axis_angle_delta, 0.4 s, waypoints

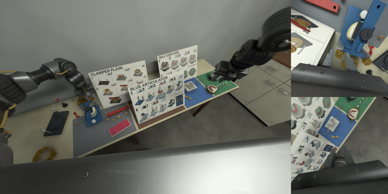R 464 -434 342, 32 -14 -94, -40 -91 0, 26. L 563 361 116, 0 0 -100, -45 89 0, 34. Base. Camera 121 -6 726, 56 -5 -83, -9 -100 0

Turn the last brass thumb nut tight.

right position: 0.0 0.0 0.0
left position: 0.0 0.0 0.0; rotation: 0.66 -0.09 -0.74 0.3; gripper: 2.0
base: 0.0 0.0 0.0
